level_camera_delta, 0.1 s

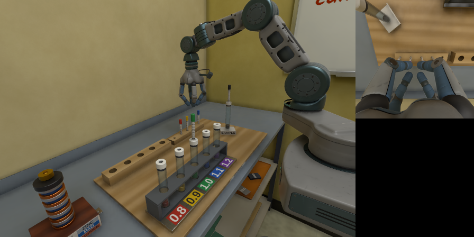R 59 248 845, 0 100 -1, -100 0 -8, 23, tips 0 -21 157, 21 0 157, 0 21 157, -21 0 157. Base. Camera 424, -2 36 93, 100 6 0

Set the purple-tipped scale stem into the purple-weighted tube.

R500507521501500500501t500500500i500500500m500500500r500500500 B500500500
